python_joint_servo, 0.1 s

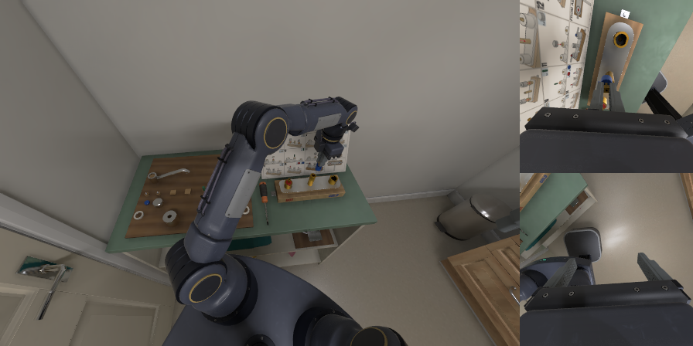R joints 28 -6 23 82 -18 101 -9, 331 -351 1286, 0 0 -100, 0 -100 0, 110. L joints -24 55 -3 59 -17 75 -21, 580 22 1043, 0 1 -100, -75 -66 0, 9. Torso joints 576. Base. Head 25 52. Camera 41 31 1584, 56 27 -78, 43 -90 0
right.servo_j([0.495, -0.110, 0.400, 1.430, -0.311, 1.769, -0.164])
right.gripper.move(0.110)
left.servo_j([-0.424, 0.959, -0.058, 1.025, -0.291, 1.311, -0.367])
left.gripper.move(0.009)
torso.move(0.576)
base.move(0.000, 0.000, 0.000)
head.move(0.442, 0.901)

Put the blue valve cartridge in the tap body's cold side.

right.servo_j([0.495, -0.110, 0.400, 1.429, -0.310, 1.770, -0.164])
left.servo_j([-0.461, 1.105, -0.027, 0.793, -0.294, 1.406, -0.428])
left.gripper.move(0.000)
